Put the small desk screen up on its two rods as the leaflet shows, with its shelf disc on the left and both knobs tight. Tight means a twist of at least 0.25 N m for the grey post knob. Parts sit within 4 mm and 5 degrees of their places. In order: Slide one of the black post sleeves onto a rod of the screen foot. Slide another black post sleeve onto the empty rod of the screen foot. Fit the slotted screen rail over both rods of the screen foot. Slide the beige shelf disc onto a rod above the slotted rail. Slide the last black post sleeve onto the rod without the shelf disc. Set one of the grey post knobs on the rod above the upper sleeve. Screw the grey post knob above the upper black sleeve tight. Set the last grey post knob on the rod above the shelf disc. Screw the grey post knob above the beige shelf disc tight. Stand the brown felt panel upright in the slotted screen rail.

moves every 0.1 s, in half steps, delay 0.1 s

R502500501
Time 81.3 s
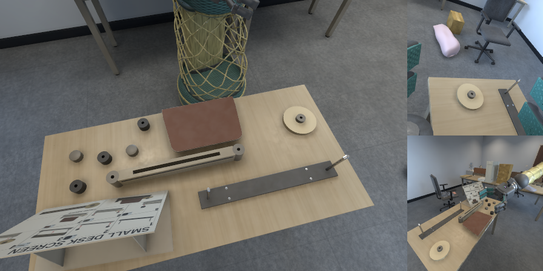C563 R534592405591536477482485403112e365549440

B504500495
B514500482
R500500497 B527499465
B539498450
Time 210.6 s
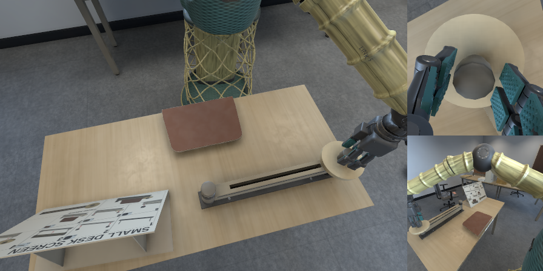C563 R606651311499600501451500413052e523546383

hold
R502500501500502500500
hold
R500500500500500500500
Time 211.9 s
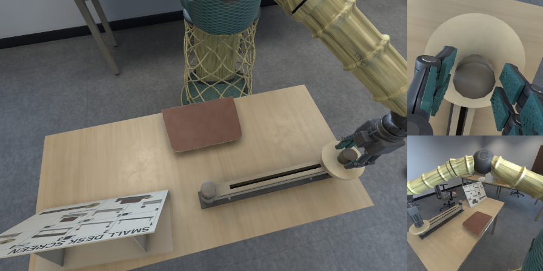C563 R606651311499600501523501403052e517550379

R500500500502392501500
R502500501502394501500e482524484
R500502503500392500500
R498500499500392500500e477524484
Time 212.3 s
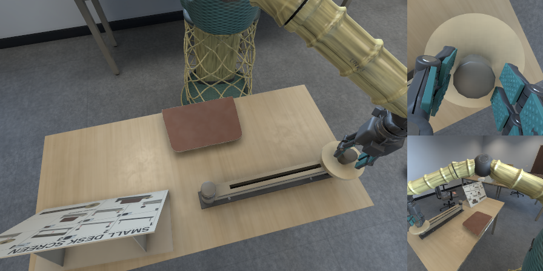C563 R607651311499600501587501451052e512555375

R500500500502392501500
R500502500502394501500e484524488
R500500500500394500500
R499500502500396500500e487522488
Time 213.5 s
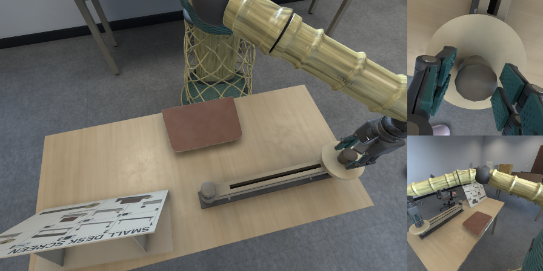C563 R606651311499600501470499595052e504568368

R497500500500398500500e493516493
R499498502500398500500
R500500500500398500500e494516495
R502500501502398501500
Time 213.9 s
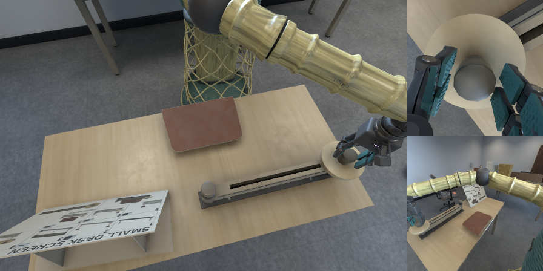C563 R606651311500600501412499547052e502571367

R502502501500396503500e497520498
R502500501500396500500
R500500500500410500482
R500500500500448500500
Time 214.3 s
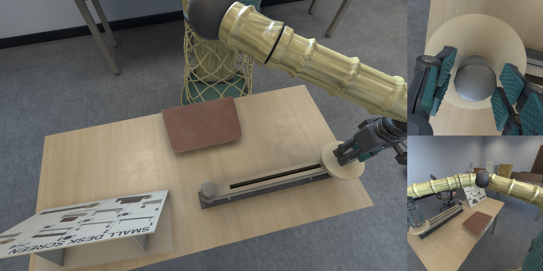C563 R606651311499600501404500471052e501575366

R500500503500494500500e497508498
R499500502500548500500
R499500502500588500500
R499500502500602500500e505486504
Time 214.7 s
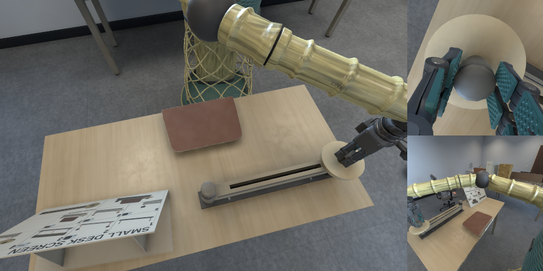C563 R606651311499600501407500463041e501575366

R500500500498604499504
R500500500498606499500e503488502
R500500500498606499500
R500500500498604499500e502484504
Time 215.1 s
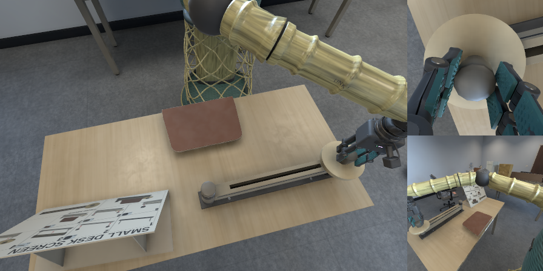C563 R606651311499600501408499539041e502572367

R500500500498602499500
R500500500498602499500e504480505
R500500500497604500500e504484505
R501500498497604500500
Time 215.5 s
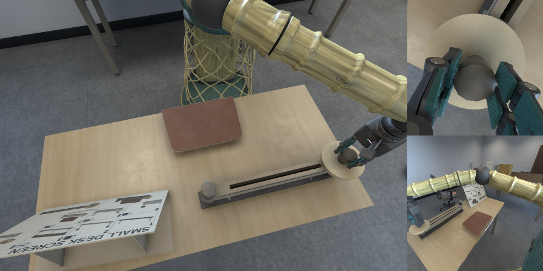C563 R606652311499600502463498593041e504569368

R501500498497602500500
R501500498497602500500e507480507
R501500498497604500500
R501500498497604500500e509480509
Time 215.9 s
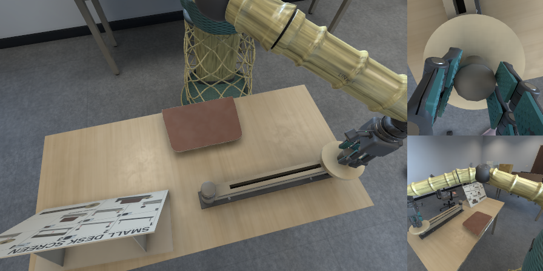C563 R606652311500600502539498592041e505565369

R501498498497602500500
R501498498497604500500
R501498498496606502500e516476512
R501498498496608502500
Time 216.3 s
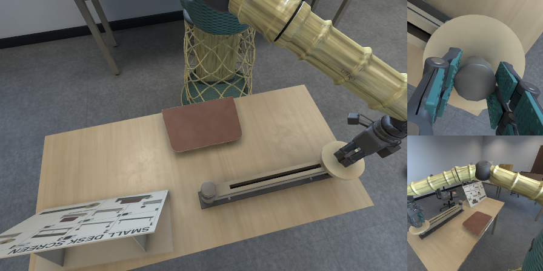C563 R606652311500600502593499537041e507560371

R500498497499608502500
R500498497499608502500e523478516
R500498497499608502500
R500498497499608502500e523480516
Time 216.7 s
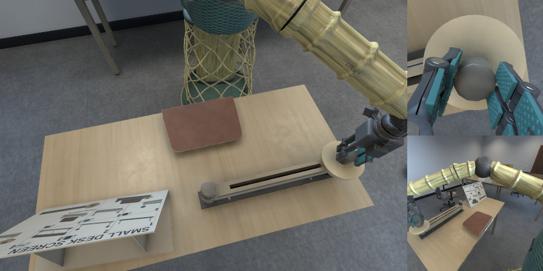C563 R606652311500600501590500457041e511556374

R500498497499608502500
R500496497499608502500
R500496497497608500500e525478520
R500496497498608499500
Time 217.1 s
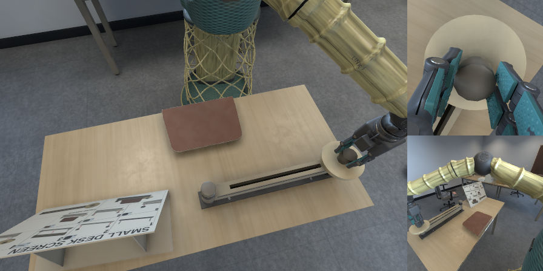C563 R607652311500600501530501405041e516551378

R498496499498608499500
R498496499497588500511e521482518
R498496499499546502500
R500498500500514500500
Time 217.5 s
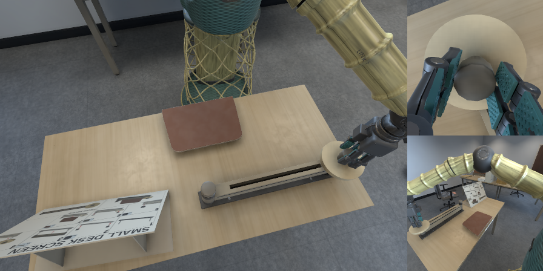C563 R606652311500600501456501410047e521547382

R500500500
hold
hold
hold
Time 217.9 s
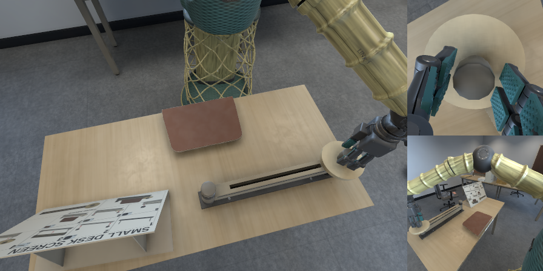C563 R606652311500600501450501413052e521547382

hold
R502500501500454500500
R500500500500408500500
R498500499500394500500e475520477
R497500500500392503500
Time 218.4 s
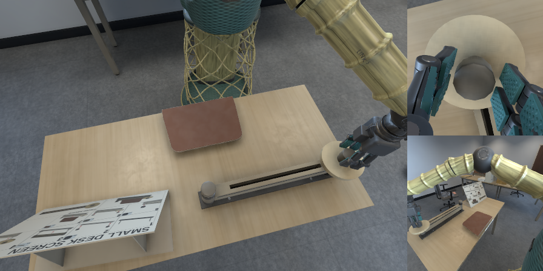C563 R607652311500600501483501402052e519548380

R500500500499392502500e475522480
R502500501500392500500
R500500500502394501500
R500500500502394501500e477524484
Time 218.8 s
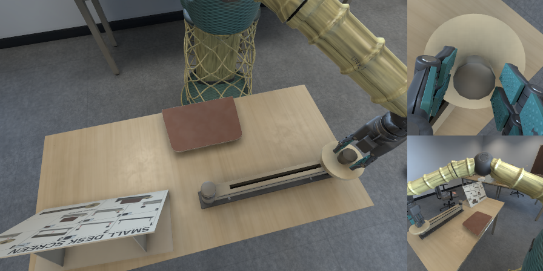C563 R606652311500600500560501420052e514553376

R500502503502392501500
R498502499500392500500e479522485
R500502500500392500500
R500500500502392501500e484524488
